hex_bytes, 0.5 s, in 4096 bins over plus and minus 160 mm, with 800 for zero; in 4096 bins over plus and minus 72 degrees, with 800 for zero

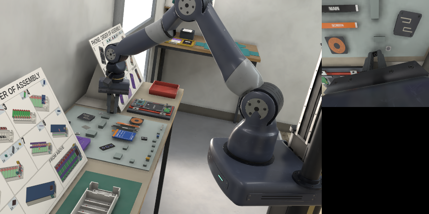R -111 562 1259, 0 100 0, -100 0 -10, 14. Base. Camera 584, 5 39 92, 99 -14 0

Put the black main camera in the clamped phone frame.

9105F66947FB800B47E96800800800
